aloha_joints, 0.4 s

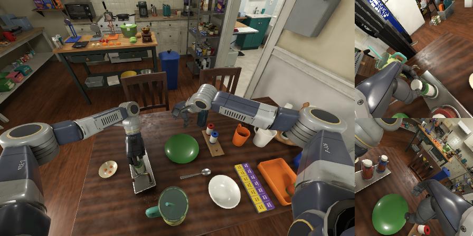R joints 31 83 -90 86 66 -56 28, 573 -52 289, 0 0 -100, 85 53 0, 57, tips 15 11 124, 24 83 126, 6 83 125, -10 40 66, -22 39 60. L joints 25 78 -103 59 111 -101 -138, 447 170 181, 0 0 -100, 99 14 0, 24, tips 16 -27 124, 25 -65 125, 7 -66 125, -10 -43 56, -22 -42 51. Torso joints 664. Base. Camera 117 -5 777, 70 -5 -71, -7 -100 0
[0.444, 1.362, -1.795, 1.038, 1.935, -1.754, -2.401, 0.25, 0.016, -0.027, 0.124, 0.025, -0.065, 0.125, 0.007, -0.066, 0.125, -0.010, -0.043, 0.056, -0.022, -0.042, 0.051, 0.544, 1.448, -1.568, 1.504, 1.156, -0.981, 0.494, 0.59, 0.015, 0.011, 0.124, 0.024, 0.083, 0.126, 0.006, 0.083, 0.125, -0.010, 0.040, 0.066, -0.022, 0.039, 0.060, 0.664, 0.000, 0.000, 0.000]

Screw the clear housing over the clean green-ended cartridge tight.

[0.489, 1.356, -1.785, 1.057, 1.969, -1.703, -2.294, 0.30, 0.016, -0.023, 0.124, 0.025, -0.068, 0.126, 0.007, -0.069, 0.126, -0.010, -0.043, 0.056, -0.022, -0.042, 0.051, 0.544, 1.445, -1.571, 1.503, 1.154, -0.978, 0.494, 0.59, 0.015, 0.011, 0.124, 0.024, 0.084, 0.126, 0.006, 0.083, 0.125, -0.010, 0.040, 0.066, -0.021, 0.039, 0.060, 0.665, 0.000, 0.000, 0.000]
